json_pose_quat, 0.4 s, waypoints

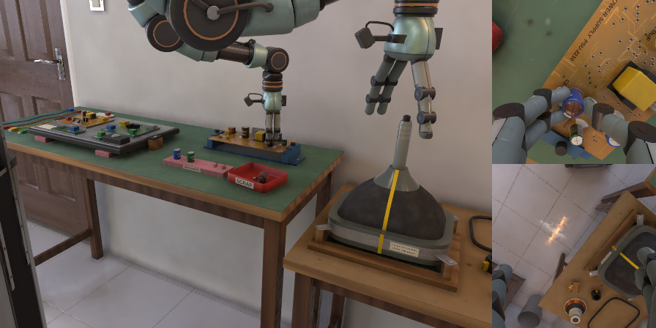R 604 -145 270, 0 0 -100, 0 100 0, 126, tips 0 -75 146, 12 74 147, -12 74 147. L 533 415 69, 0 0 -100, 8 100 0, 11, tips 0 15 145, 12 -12 147, -12 -13 146. Base. Camera 264 -701 408, 16 92 -35, 99 -17 2
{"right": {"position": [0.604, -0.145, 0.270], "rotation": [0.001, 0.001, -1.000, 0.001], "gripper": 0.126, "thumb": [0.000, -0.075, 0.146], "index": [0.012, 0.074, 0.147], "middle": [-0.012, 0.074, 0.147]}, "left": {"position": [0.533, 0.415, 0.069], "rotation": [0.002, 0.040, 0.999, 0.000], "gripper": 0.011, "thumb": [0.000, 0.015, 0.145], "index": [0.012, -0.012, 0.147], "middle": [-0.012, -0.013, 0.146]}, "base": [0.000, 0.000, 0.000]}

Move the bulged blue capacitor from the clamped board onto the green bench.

{"right": {"rotation": [0.000, 0.001, -1.000, 0.001]}, "left": {"position": [0.533, 0.415, 0.078], "gripper": 0.000, "thumb": [0.000, -0.016, 0.126], "index": [0.012, 0.014, 0.133], "middle": [-0.012, 0.011, 0.134]}}
